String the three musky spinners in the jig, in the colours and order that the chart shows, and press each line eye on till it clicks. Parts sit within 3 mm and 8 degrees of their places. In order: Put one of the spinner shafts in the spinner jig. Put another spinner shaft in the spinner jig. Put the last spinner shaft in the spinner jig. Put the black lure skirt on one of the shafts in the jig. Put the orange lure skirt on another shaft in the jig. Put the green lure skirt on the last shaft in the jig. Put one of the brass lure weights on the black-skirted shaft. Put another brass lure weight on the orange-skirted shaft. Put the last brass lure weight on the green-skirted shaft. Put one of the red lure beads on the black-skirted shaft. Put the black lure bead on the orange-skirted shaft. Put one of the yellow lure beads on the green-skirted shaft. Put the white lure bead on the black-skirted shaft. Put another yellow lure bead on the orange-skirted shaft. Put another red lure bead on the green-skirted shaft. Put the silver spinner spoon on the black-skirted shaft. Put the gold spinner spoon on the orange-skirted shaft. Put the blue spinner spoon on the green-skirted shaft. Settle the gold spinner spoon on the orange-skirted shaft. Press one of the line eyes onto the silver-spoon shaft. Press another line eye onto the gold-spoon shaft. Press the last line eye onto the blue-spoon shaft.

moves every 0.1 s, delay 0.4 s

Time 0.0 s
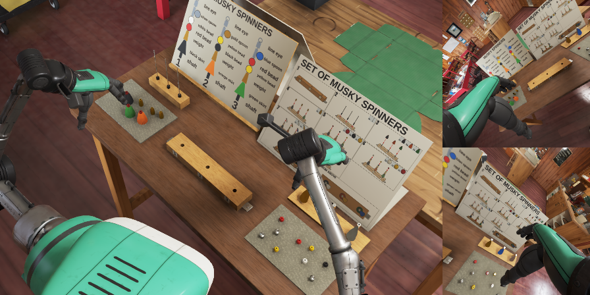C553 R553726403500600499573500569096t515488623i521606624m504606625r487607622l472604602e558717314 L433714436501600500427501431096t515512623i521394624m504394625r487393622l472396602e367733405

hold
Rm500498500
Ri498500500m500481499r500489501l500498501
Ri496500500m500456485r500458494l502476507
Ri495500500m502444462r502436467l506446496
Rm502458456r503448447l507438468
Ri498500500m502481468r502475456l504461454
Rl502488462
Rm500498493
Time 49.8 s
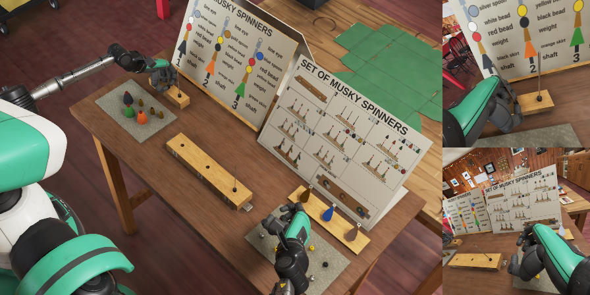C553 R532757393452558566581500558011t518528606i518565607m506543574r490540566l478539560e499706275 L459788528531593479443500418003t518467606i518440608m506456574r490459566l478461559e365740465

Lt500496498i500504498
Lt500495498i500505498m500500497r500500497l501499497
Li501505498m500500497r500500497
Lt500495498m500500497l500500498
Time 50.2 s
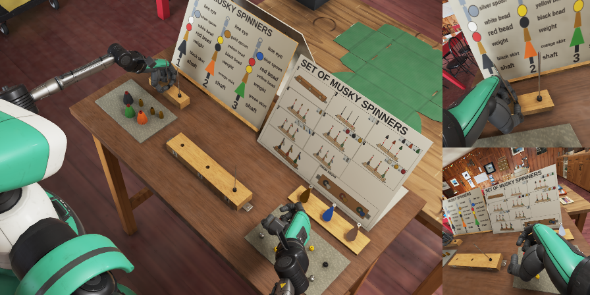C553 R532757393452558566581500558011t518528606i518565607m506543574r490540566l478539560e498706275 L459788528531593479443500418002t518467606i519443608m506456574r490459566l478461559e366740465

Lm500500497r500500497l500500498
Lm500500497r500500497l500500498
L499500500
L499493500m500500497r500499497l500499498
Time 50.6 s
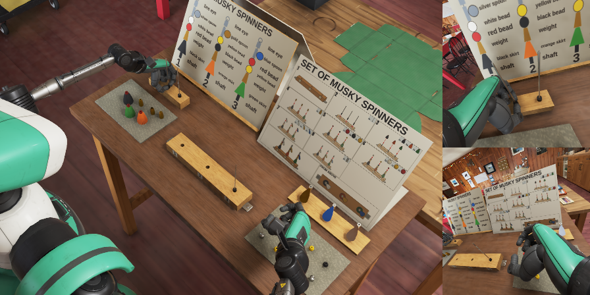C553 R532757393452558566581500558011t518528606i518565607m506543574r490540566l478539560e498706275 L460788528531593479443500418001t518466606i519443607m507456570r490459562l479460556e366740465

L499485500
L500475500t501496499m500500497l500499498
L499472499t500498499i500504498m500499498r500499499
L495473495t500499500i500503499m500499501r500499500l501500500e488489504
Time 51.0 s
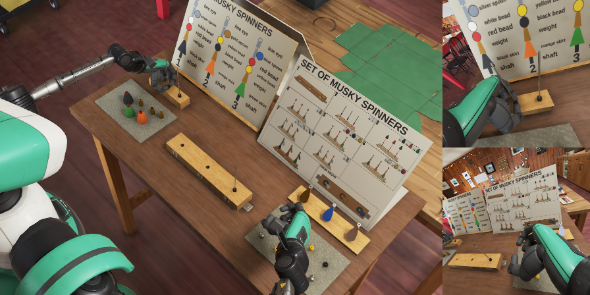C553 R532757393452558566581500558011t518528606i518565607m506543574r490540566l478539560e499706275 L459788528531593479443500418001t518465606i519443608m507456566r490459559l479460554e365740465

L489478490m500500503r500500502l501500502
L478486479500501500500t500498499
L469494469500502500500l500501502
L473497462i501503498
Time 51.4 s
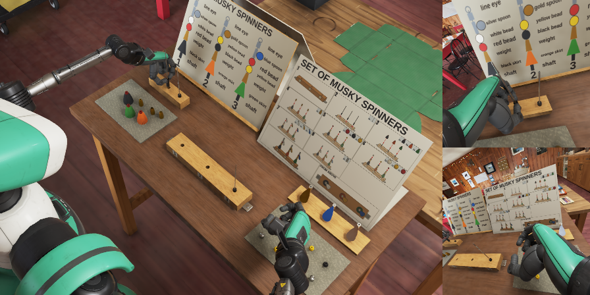C553 R532757393452558566581500558011t518528606i518565607m506543574r490540566l478539560e499706275 L459779528531593479443500418001t518466606i519443608m507456563r490458557l478459552e364737466

L485497460499502500500t501497499i501504498l500500499
L506498458499503500500m500500499r499499499
L524499458t501496498i501505497m500499498r499499498l500499498
L536501456499502500500i500504498
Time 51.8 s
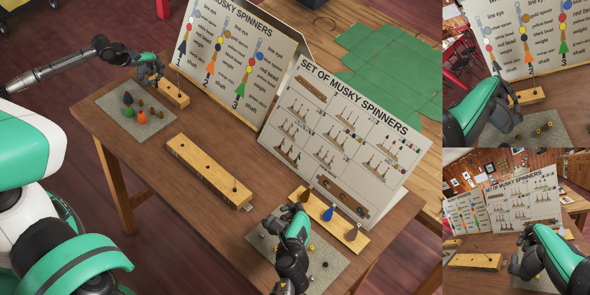C553 R532757393452558566581500558011t518528606i518565607m506543574r490540566l478539560e499706275 L450774519531593479442501418001t518466606i518443608m507456566r490458559l479459554e350734465

L539500456499502500500t500496498m500499498r500499498
L539500455500503500500l500500499
L538500455500503500500t500498499i501502498e529515499
L538500455500502500500i501502499m500501502r500501501l501500501
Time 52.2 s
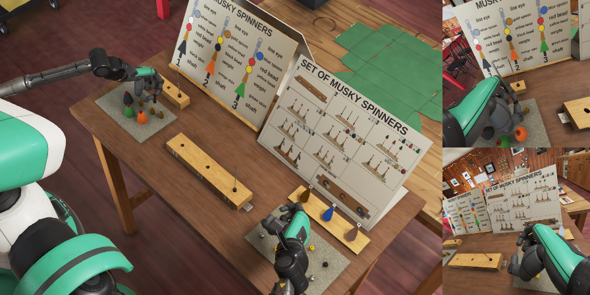C553 R532757393452558566581500558011t518528606i518565607m506543574r490540566l478539560e499706275 L453773501530593478440500420001t518466606i519444608m507455565r490458558l478459552e343734463

L538500455500502500500m500501503r500501502l501501502
L538501455500502500500r500501503l501501503
L536504454500502500500t500499500m500500502
L532509453500502500500
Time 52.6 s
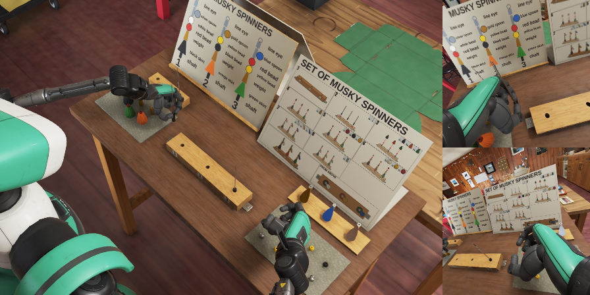C553 R532757393452558566581500558011t518528606i518565607m506543574r490540566l478539560e499706275 L469774483529593476437500422001t518466606i519444608m507455564r490457556l478459551e354741463

L527513455500502500500
L518514465
L511511476500501499500
L505506488
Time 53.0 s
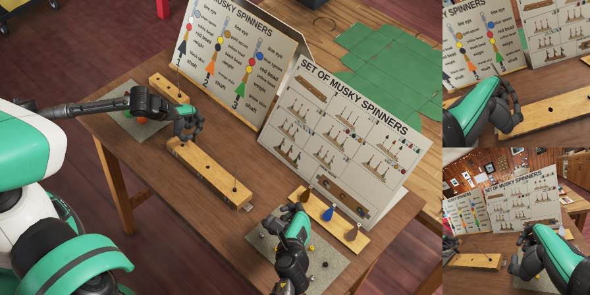C553 R532757393452558566581500558011t518528606i518565607m506543574r490540566l478539560e498706275 L484775464528593476435500424001t518466606i519443608m507456567r490458560l479460554e368747459

hold
hold
hold
L500500499
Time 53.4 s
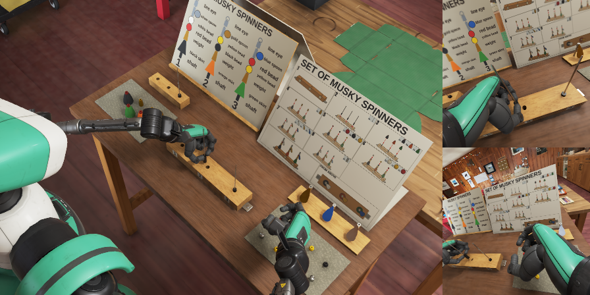C553 R532757393452558566581500558011t518528606i518565607m506543574r490540566l478539560e499706275 L491780450528593475434500425001t518466606i519443608m507456567r490458560l479460554e377752454

L502500498501500501500
L504501496e505498501
L504501496
L503502498501500500500
L501504499
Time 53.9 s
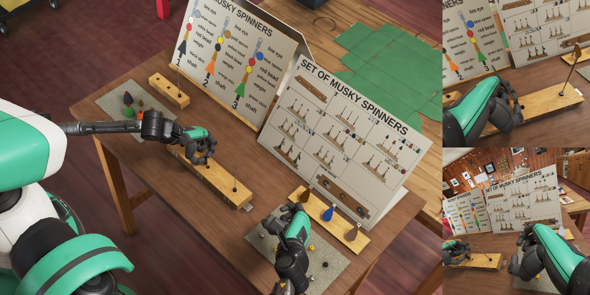C553 R532757393452558566581500558011t518528606i518565607m506543574r490540566l478539560e499706275 L491780450528593475434500425001t518466606i519443608m507456567r490458560l479460554e377753453

L500505499
L500506499
L500505500
L500505500
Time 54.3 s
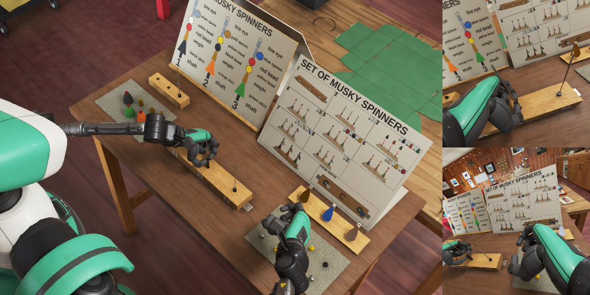C553 R532757393452558566581500558011t518528606i518565607m506543574r490540566l478539560e499706275 L492781449528593477434501425001t518466606i519443608m507456567r490458560l479460554e379752453

L500504500
hold
hold
L500500500
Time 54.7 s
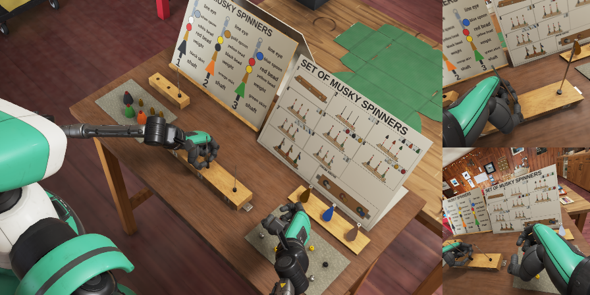C553 R532757393452558566581500558011t518528606i518565607m506543574r490540566l478539560e499706275 L492783448528593476434501425001t518466606i519443608m507456567r490458560l479460554e379753453

hold
L500503500
L500507500
L499510500
L500509500
L500506500i500501499
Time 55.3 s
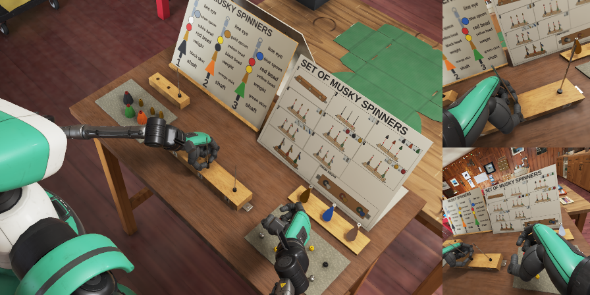C553 R532757393452558566581500558011t518528606i518565607m506543574r490540566l478539560e499706275 L492784449528593477434501425001t518466606i519443608m507456567r490458560l479460554e379753452

Lt500500499i500501500
Lt500501500i500499500
Lt500502500i500498500
Lt500503501i500497500
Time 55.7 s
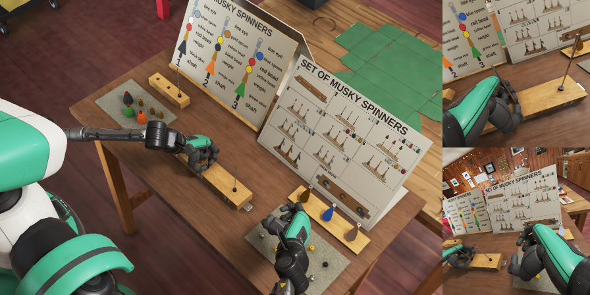C553 R532757393452558566581500558011t518528606i518565607m506543574r490540566l478539560e499706275 L492788449528593476434501425001t518466606i519443608m507456567r490458560l479460554e378754452

Lt500504501i500497500
Lt500506501i499494500m500501503r500500502l500500502
Lm500501505
Lt499505500m500501505r500500503l500500503
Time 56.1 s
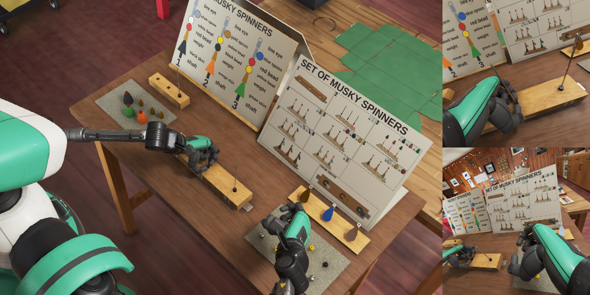C553 R532757393452558566581500558011t518528606i518565607m506543574r490540566l478539560e499706275 L492788449528593476434501425004t518467606i519442608m507456567r490458560l479460554e378754451

Li499499500m500500504
Lr500500502
Lt499501500r500500502l500500501
Lt499500500l500500501
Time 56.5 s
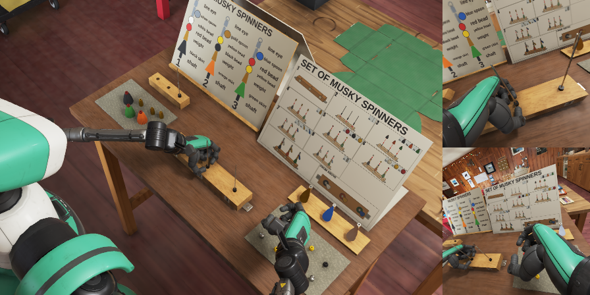C553 R532757393452558566581500558011t518528606i518565607m506543574r490540566l478539560e499706275 L492788449528593476434501425011t518472607i518436608m507457571r490458562l478460556e378754451

Lt500498500r500502502l501501502
Li501502499l501501501
L498496501m500500497r500501498l501500499
L495489504t500498500i500502499l500500497
L490481510i499498500m500500501r500500501l500500501
L485475516r500500502l500500502
L488481513i500498501l500500502
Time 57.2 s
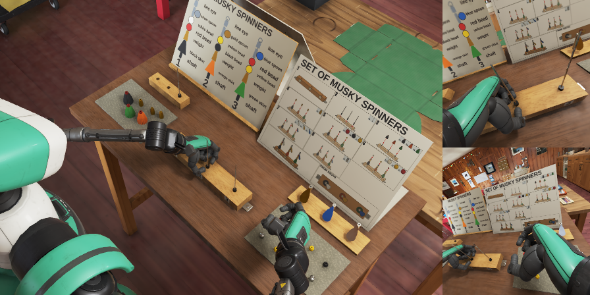C553 R532757393452558566581500558011t518528606i518565607m506543574r490540566l478539560e499706275 L492788448528593476434501425012t518473606i518436608m507457574r490460566l479461559e378754451

Lr500500501
hold
L500500500
L497496503
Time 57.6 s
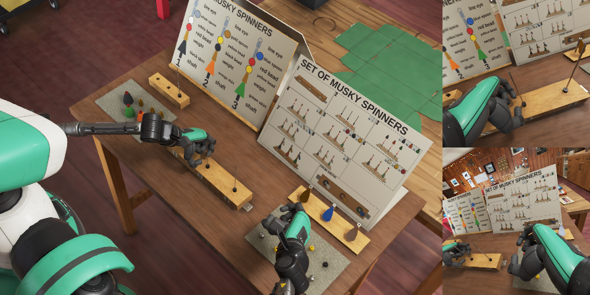C553 R532757393452558566581500558011t518528606i518565607m506543574r490540566l478539560e499706275 L489782452528593477434501425010t518471606i518436607m507457573r490460565l479461559e375752454

L492491508
L485488518
L479489528500499500500
L475493538500498500500
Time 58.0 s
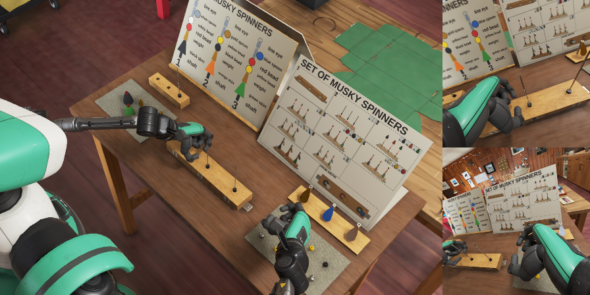C553 R532757393452558566581500558011t518528606i518565607m506543574r490540566l478539560e498706275 L487780454528593477434501425010t517471606i518435608m507457574r490460566l478461559e374751455

L473497545499498500500
L472499549499498500500
L471500550500498500500e474484509
L471500549500497500500e476483508
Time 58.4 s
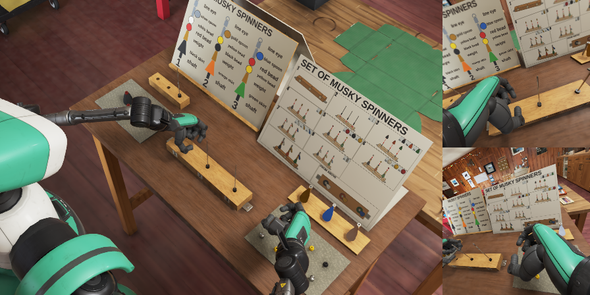C553 R532757393452558566581500558011t518528606i518565607m506543574r490540566l478539560e499706275 L482776460528593477434501425010t517471606i518435608m507457574r490460566l478461559e369749458

L472500549
L472500549499497500500
L472501549
L477501547500497500500
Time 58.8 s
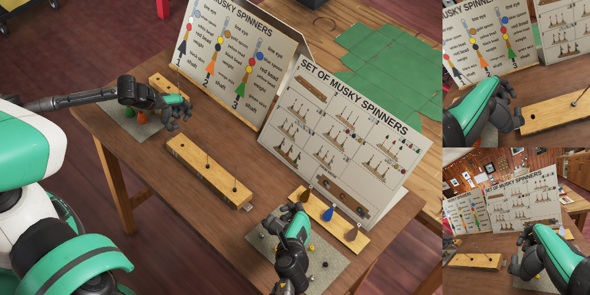C553 R532757393452558566581500558011t518528606i518565607m506543574r490540566l478539560e499706275 L471775480528593477436501423010t517471606i518435608m507457574r490460566l478461559e358743462

L485502545500497500500
L501506539500497500500
L518510532500498500500
L526511521500498500500
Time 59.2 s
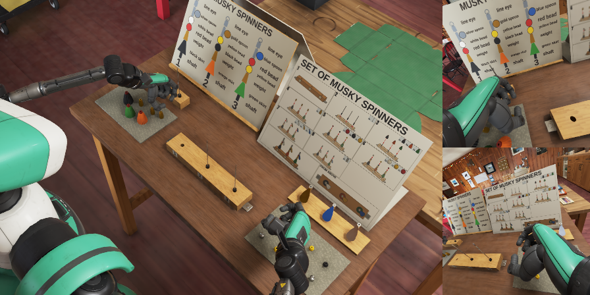C553 R532757393452558566581500558011t518528606i518565607m506543574r490540566l478539560e498706275 L460775500529593477439500421010t517471606i518435608m507457574r490460566l478461559e351738464

L524508512
L515504505
L506501501
hold
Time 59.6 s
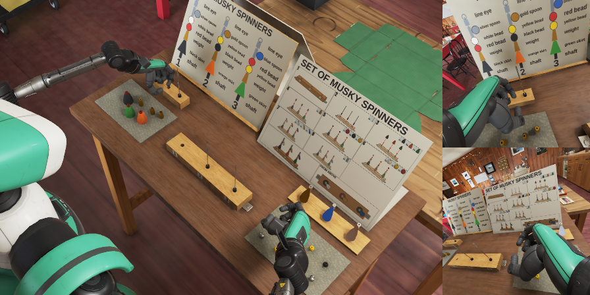C553 R532757393453558566581500558011t518528606i518565607m506543574r490540566l478539560e498706275 L459777517530593478442499418010t517471606i518435608m507457574r490460566l478461559e357738465

hold
hold
hold
hold
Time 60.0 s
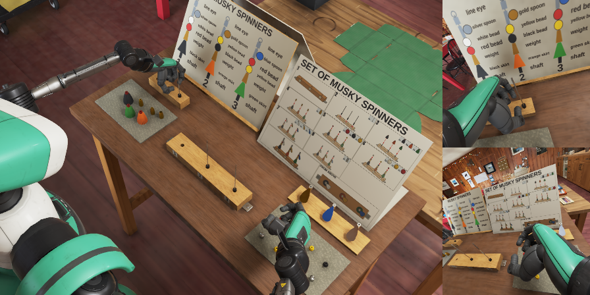C553 R532757393452558566581500558011t518528606i518565607m506543574r490540566l478539560e499706275 L466780520530593478443499418010t517471606i518435608m507457574r490460566l478461559e366739465

L501500500
hold
hold
hold
L501505499
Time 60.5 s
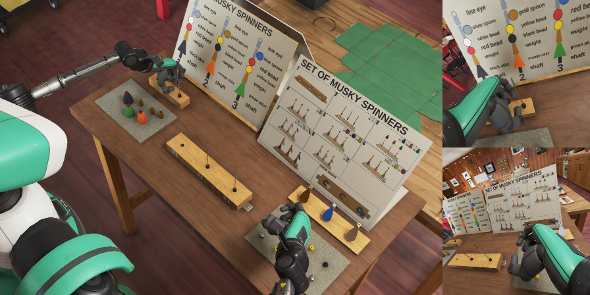C553 R532757393452558566581500558011t518528606i518565607m506543574r490540566l478539560e498706275 L466780520530593479443500418010t517471606i518435608m507457574r490460566l478461559e365739465

L503511497
L506517495
L507518495
L506515496
L503510498
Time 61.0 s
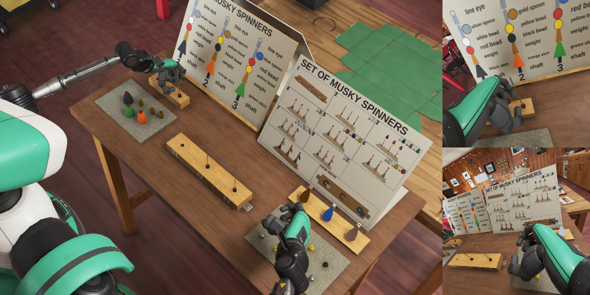C553 R532757393452558566581500558011t518528606i518565607m506543574r490540566l478539560e499706275 L467781520530593479443500418010t517471606i518435608m507457574r490460566l478461559e366739465

hold
hold
Lt500498500i500503500
Lt500495500i500505500
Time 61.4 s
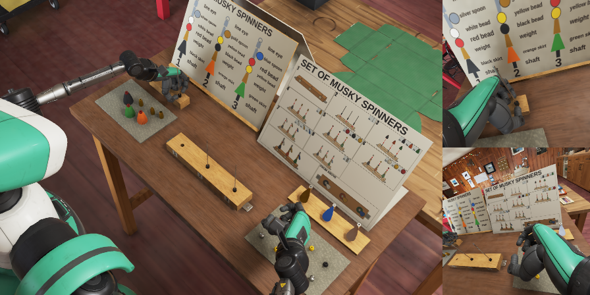C553 R532757393452558566581500558011t518528606i518565607m506543574r490540566l478539560e498706275 L469788518530593478443500418010t517471606i518435608m507457574r490460566l478461559e368741463

hold
Li501505500
Li501505500
Lt500499500
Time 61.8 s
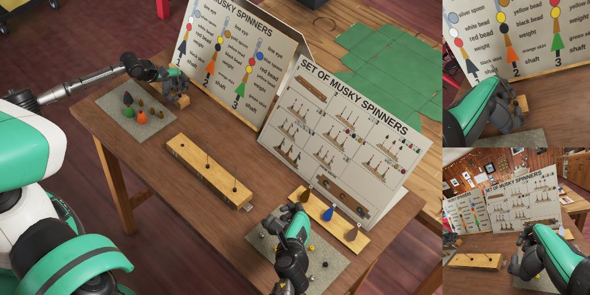C553 R532757393452558566581500558011t518528606i518565607m506543574r490540566l478539560e498706275 L469788518531593479443500418009t518470606i518436608m507457574r490460566l478461559e369742463

hold
Lt500500499i500501499r500500499
Lt500498498i500503498m500500497r500500497l501500498
Lt500496498i500504498
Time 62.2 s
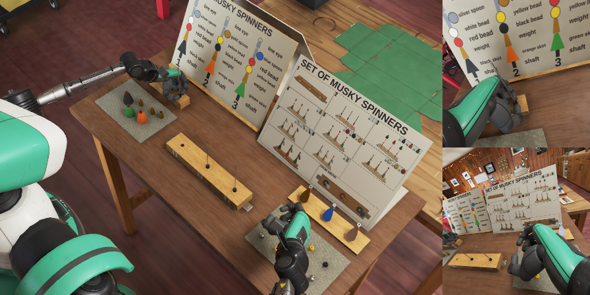C553 R532757393452558566581500558011t518528606i518565607m506543574r490540566l478539560e499706275 L469788518531593479443500418002t518466606i519442608m507457574r490460566l478461559e369742463

L500501500i500505498m500500497r500500497l501500497
Lt500496499m500500497r500500497
Li501505498m500500497l501500498
Lm500500497r500500497l500500498
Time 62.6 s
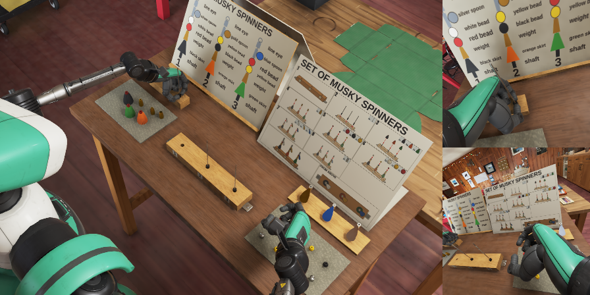C553 R532757393452558566581500558011t518528606i518565607m506543574r490540566l478539560e498706275 L469788518531593479443500418001t518466605i519443607m507457573r490460564l479461558e369742463

Lm500500497l500500498
L500500500
L500494500m500500497r500499497l500499498
L500486500
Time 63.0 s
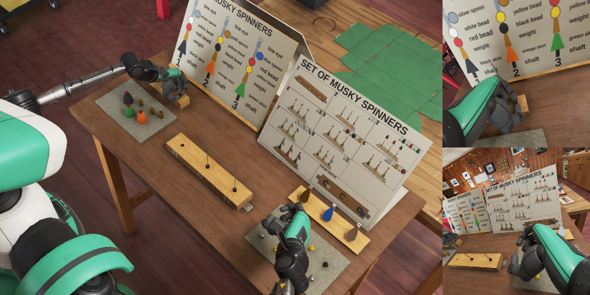C553 R532757393452558566581500558011t518528606i518565607m506543574r490540566l478539560e499706275 L469788518531593479443500418001t518466606i519443607m507456568r490460561l479461555e369742463

L500477500t500497499i500503499m500499497l500499498
L500473499t500499499i500502499m500499499r499498500l500499499
L500473496m500500501l500500501e494490505
L500477489m500500503r500499502
L502485475500502500500
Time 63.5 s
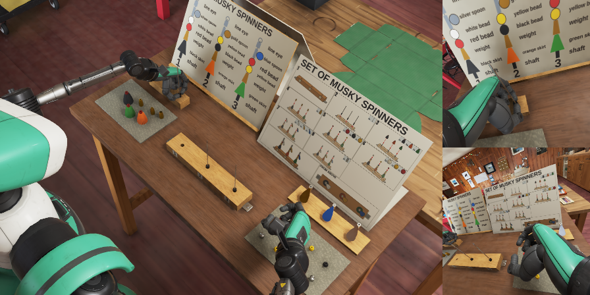C553 R532757393452558566581500558011t518528606i518565607m506543574r490540566l478539560e499706275 L469786518530593479443500418001t518466606i519443607m507456565r490460558l479460553e368741464

L502494461500503500500
L504498451500504500500i501503499l501500501
L503499447499504500500t500498499l501500500
L504499444499504500500t500497499i501504498m500500499r500500499
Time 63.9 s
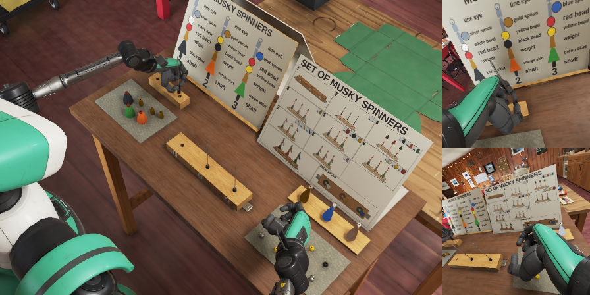C553 R532757393452558566581500558011t518528606i518565607m506543574r490540566l478539560e498706275 L469776516531593479443500418001t518465606i518443608m507456565r490458558l478459553e366738465

L504501445500504500500m500500498r500499498l500499498
L504506447500504500500t500496498i500505497m500500497
L503512452499504500500r499499498
L503514464499503500500t500495498i501506497l500500499
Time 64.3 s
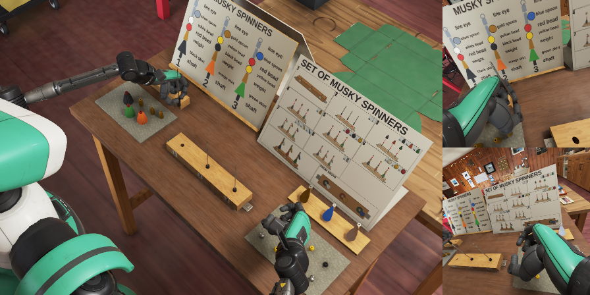C553 R532757393452558566581500558011t518528606i518565607m506543574r490540566l478539560e499706275 L470774498530593478439500420001t518465606i519443608m507456567r490458559l479459554e360740464

L502513477m500499499r500500498
L501507489500501500500t500497499i501504498r500500499
L500502497500501500500t500498500i500503499m500500502r500501501l500500501
Lm500501503r500501503l501501502
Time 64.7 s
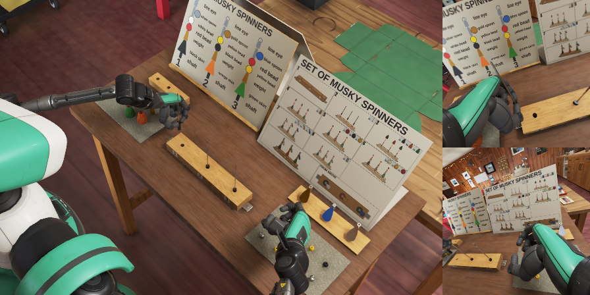C553 R532757393452558566581500558011t518528606i518565607m506543574r490540566l478539560e499706275 L471776476529593476435500424001t518465606i519444608m507456564r490457557l478459552e357744461

Lm500501503
L500500500i501503498m500501502l501501502
L501500499
L503501497501500499500
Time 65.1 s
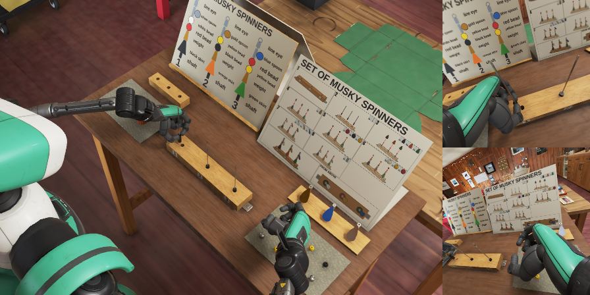C553 R532757393452558566581500558011t518528606i518565607m506543574r490540566l478539560e499706275 L472780470528593475434500425001t517466606i519444608m507455563r490458556l478459551e357746459

L503501496502500498500
L503502496503500498500
L502502497
L502503498501500499500
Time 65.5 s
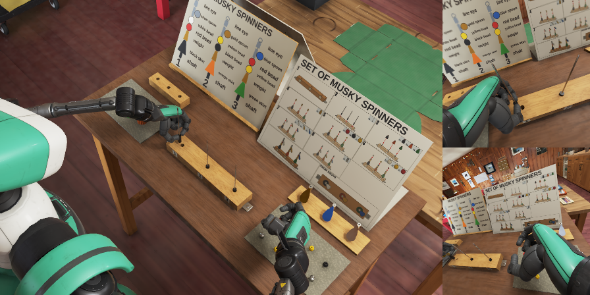C553 R532757393452558566581500558011t518528606i518565607m506543574r490540566l478539560e499706275 L472780470528593475434500425001t517466607i519444608m507456567r490458559l479460554e357746459

L501504499
L500505500
L500505500
L500505500
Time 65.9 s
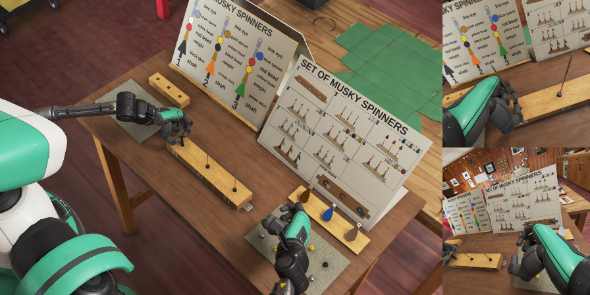C553 R532757393452558566581500558011t518528606i518565607m506543574r490540566l478539560e499706275 L473781468530593478434504425001t517466607i519444608m507456567r490458559l479460554e357747458

L500505500
L500504500
hold
L500501500
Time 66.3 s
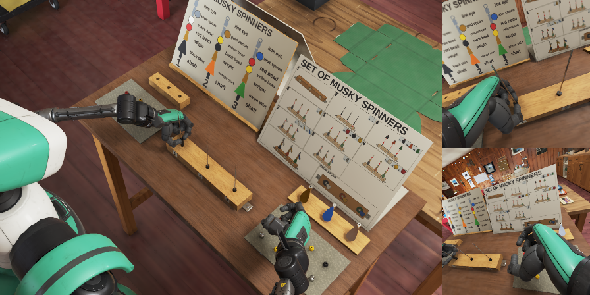C553 R532757393452558566581500558011t518528606i518565607m506543574r490540566l478539560e499706275 L474783468531593478434504425001t517466607i519444608m507456567r490458559l479460554e357748458

Le500497502
hold
hold
L500504500
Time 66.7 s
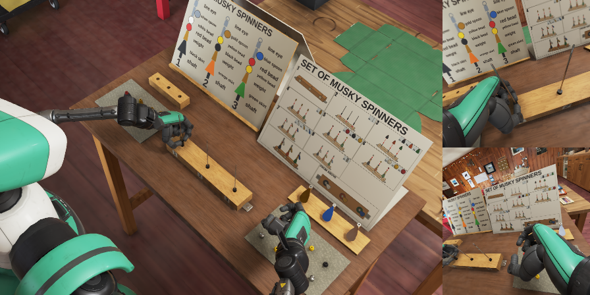C553 R532757393452558566581500558011t518528606i518565607m506543574r490540566l478539560e499706275 L474784468531593478434504425001t517466607i519444608m507456567r490458559l479460554e357749457

L499509500
L499510499
L500508500t501498499i500502499m500500501r500500501
L500504500t500499500i500501500r500500501
